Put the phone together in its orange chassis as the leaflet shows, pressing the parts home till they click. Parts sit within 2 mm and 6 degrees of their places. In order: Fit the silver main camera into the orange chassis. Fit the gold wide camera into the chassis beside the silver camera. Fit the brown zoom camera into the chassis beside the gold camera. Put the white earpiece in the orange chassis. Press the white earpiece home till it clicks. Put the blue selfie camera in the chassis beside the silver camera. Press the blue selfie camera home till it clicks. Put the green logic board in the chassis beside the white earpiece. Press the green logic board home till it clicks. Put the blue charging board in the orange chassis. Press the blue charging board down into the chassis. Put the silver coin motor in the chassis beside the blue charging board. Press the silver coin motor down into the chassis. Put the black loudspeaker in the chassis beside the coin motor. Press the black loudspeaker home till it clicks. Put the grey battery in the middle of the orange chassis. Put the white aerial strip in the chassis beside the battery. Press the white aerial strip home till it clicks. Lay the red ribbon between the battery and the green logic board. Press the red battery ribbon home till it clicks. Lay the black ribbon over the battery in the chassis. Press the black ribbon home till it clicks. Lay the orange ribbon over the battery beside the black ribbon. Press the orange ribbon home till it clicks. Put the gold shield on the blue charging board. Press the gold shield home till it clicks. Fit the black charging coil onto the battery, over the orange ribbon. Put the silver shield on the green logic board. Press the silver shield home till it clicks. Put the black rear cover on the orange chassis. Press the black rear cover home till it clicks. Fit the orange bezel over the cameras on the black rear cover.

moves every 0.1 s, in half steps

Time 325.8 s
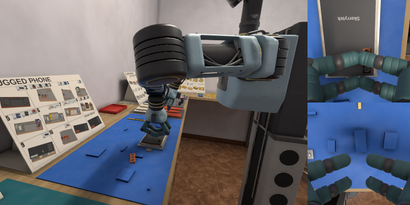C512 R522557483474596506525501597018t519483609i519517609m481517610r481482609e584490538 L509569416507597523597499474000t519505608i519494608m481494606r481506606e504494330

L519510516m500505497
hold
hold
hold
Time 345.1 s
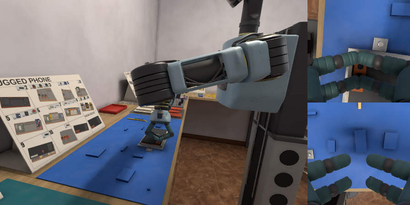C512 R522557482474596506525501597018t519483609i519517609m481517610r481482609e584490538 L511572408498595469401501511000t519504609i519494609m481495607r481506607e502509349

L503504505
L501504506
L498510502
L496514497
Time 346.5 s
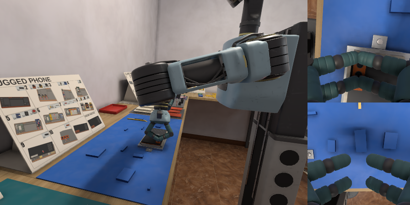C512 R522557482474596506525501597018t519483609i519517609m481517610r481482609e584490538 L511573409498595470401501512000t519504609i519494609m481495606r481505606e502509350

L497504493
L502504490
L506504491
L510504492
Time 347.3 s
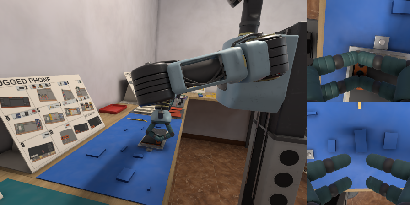C512 R522557482474596506525501597018t519483609i519517609m481517610r481482609e584490538 L512572409497595469401501511000t519504609i519494609m481495607r481506607e502509350

L498506508
L495504505
L493504503
L492504498
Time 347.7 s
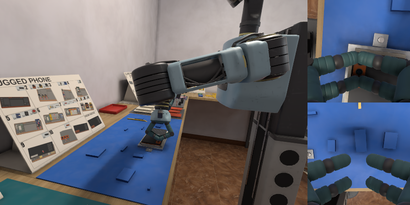C512 R522557482474596506525501597018t519483609i519517609m481517610r481482609e584490538 L511572410497595469401501512000t519504609i519494609m481495607r481506607e502509351

L491506494
L497510493
L502514492
L503516493
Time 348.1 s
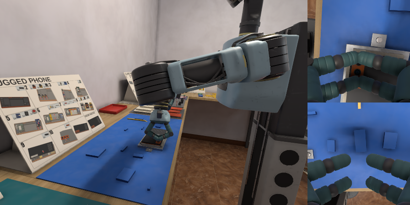C512 R522557483474596506525501597018t519483609i519517609m481517610r481482609e584490538 L510573410497595470401501512000t519504609i519494609m481495606r481506606e502509351

hold
L503514493
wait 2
L503504493m500507497
L502496492t500494495
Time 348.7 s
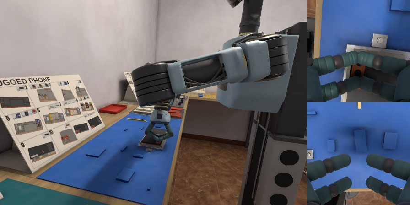C512 R522557483474596506525501597018t519483609i519517609m481517610r481482609e584490538 L511573410497595470401501511000t519504609i519494609m481496605r481506605e502509350

L501488494t500498497i500505495m500502500r500497500
L501482494t500503499i500500498m500498502r500501502
L503482496t500514500i500487500m500486502r500513502
L502482498t500514500i500486500m500485501r500514501
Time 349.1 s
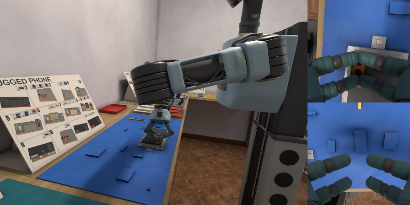C512 R521557482474596506525501597018t519483609i519517609m481517610r481482609e584490538 L511571409497595469401501512000t519509609i519492608m481492608r481509608e501508350

Lm500488501
Lt500505500r500506500
hold
hold
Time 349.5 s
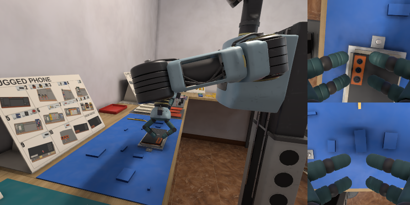C512 R522557483474596506525501597018t519483609i519517609m481517610r481482609e584490538 L511570409497595469401501512024t519520609i519480609m481480609r481520609e501508350

hold
L499504496502508500500t500499499i500502499m500502499r500498499
L498508491506516501500t500497498i500505497m500506497r500495497
L498512487508522502500t500499499i500502499m500502498r500498499
L498512487508522500500t500497499i500505498m500505498r500495498
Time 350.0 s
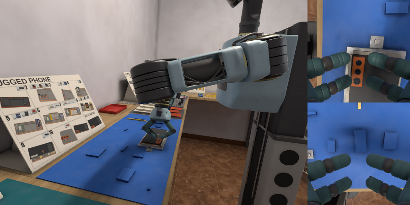C512 R522557483474596506525501597018t519483609i519517609m481517610r481482609e584490538 L510571408495596471402500518019t519518608i519483607m481484607r481517607e501508349

L500512490t500500502i500499502m500498502r500501502
L499510494502510500500m500498502
L501510496
L500508498
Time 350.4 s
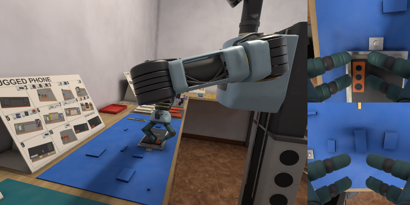C512 R522557482474596506525501597018t519483609i519517609m481517610r481482609e584490538 L510572407493596473403500525019t519518609i519483609m481483609r481518609e502508347

L502506498
hold
hold
Lt500495500i500505500m500505500r500495500
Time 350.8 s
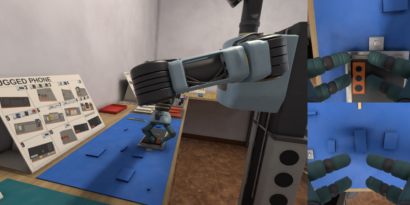C512 R522557483474596506525501597018t519483609i519517609m481517610r481482609e584490538 L510573407493596473403500525020t519518609i519482609m481482609r481518609e502508347

hold
Lt500495500i500505500m500505500r500495500
Lt500495500i500505500m500505500r500495500
Lt500495500i500505500m500501500r500501500
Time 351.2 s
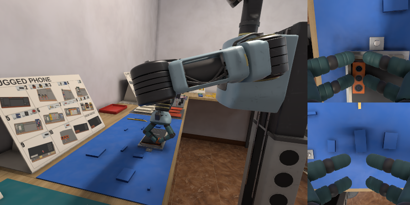C512 R522557483474596506525501597018t519483609i519517609m481517610r481482609e584490538 L510573407493596473403500525007t519511610i519488609m481487610r481513609e502508347

Lt500495500i500505500m500500499r500501500
Lt500495499i500505500m500500499
Lt500495500i500505500
Lt500499499i500501499m500502499r500499499
L500494498t500499498i500503497m500505498r500496498
